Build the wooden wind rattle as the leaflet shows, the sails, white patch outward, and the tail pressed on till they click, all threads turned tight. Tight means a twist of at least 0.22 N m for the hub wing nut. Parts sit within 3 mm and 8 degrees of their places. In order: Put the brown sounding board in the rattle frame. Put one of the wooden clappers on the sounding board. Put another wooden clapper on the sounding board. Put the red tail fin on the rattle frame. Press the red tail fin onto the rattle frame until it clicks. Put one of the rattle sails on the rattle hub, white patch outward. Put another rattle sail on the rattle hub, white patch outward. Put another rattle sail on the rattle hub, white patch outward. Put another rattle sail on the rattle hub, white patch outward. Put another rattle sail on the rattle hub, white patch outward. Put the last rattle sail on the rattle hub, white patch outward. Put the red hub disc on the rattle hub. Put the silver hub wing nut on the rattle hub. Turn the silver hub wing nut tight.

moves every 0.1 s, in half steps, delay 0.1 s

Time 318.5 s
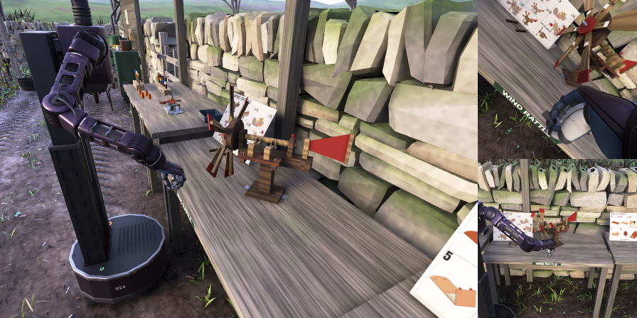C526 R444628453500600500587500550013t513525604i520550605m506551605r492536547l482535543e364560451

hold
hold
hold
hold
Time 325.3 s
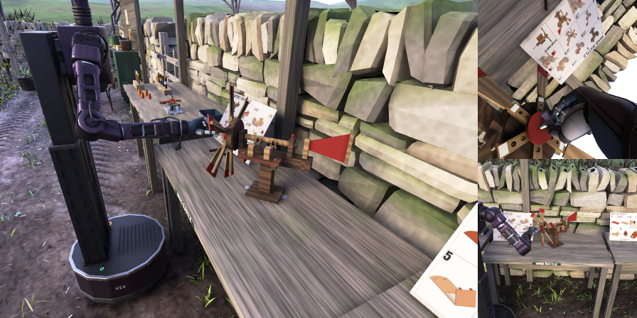C526 R477595508592500461539500592011t513526604i519550606m504550605r492536547l482535543e373578468

hold
hold
Rt502522491m501488494
hold
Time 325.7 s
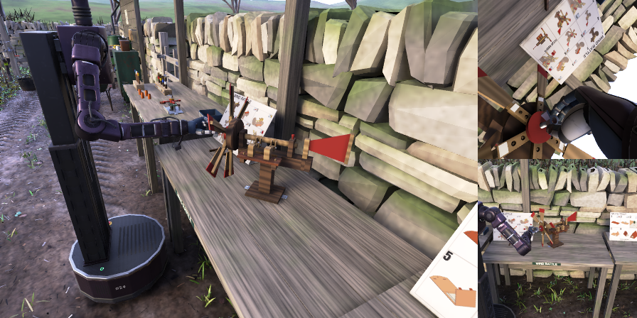C526 R477595508592500461539500592011t513526604i519550606m504550605r492536547l482535543e373578468

hold
hold
hold
hold
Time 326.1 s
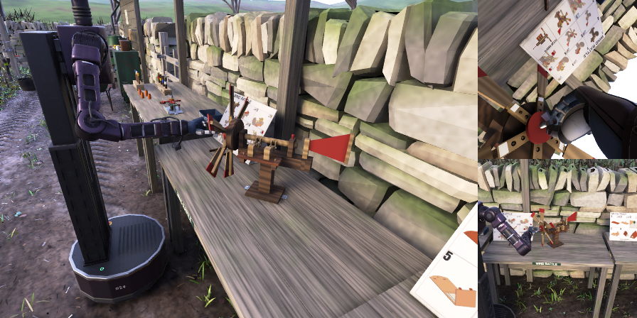C526 R477595508592500461539500592012t512525604i519550606m506551605r492536547l482535543e373578468

hold
hold
hold
hold
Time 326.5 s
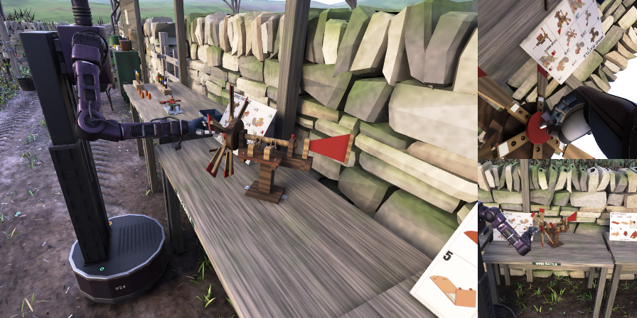C526 R477595508592500461539500592012t512525604i519550606m506551605r492536547l482535543e373578468

hold
hold
R501498501503500497500
R504498501507498496500
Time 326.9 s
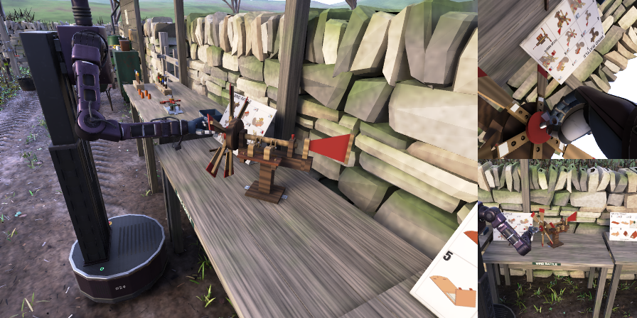C526 R477595508592500461539500592012t512525604i519550606m506551605r492536547l482535543e373578468

R506500500510496496500
R506500500510496496500
R506500500509498497500
R506498500509498497500
